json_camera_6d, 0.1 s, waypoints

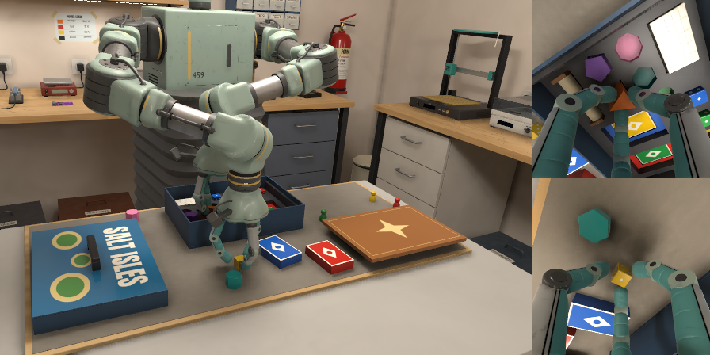R -51 155 897, -6 93 36, -49 -34 80, 31, tips 0 -24 147, 20 12 146, -21 12 146. L -127 68 1043, -14 93 33, -45 -36 82, 15, tips 0 17 146, 13 -7 145, -14 -8 146. Base. Camera 501, 6 -93 -36
{"right": {"position": [-0.051, 0.155, 0.897], "rotation": [-0.869, 0.123, -0.479, -0.490, -0.339, 0.803], "gripper": 0.031, "thumb": [0.000, -0.024, 0.147], "index": [0.020, 0.012, 0.146], "middle": [-0.021, 0.012, 0.146]}, "left": {"position": [-0.127, 0.068, 1.043], "rotation": [-0.884, 0.033, -0.466, -0.446, -0.361, 0.819], "gripper": 0.015, "thumb": [0.000, 0.017, 0.146], "index": [0.013, -0.007, 0.145], "middle": [-0.014, -0.008, 0.146]}, "base": [0.000, 0.000, 0.000]}

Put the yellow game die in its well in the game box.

{"right": {"position": [-0.050, 0.155, 0.897], "rotation": [-0.869, 0.122, -0.479, -0.490, -0.340, 0.803], "gripper": 0.031, "thumb": [0.000, -0.024, 0.147], "index": [0.020, 0.012, 0.146], "middle": [-0.021, 0.012, 0.146]}, "left": {"position": [-0.127, 0.062, 1.040], "rotation": [-0.884, 0.033, -0.466, -0.446, -0.360, 0.820], "gripper": 0.000, "thumb": [0.000, 0.013, 0.145], "index": [0.010, -0.005, 0.144], "middle": [-0.010, -0.006, 0.144]}, "base": [0.000, 0.000, 0.000]}
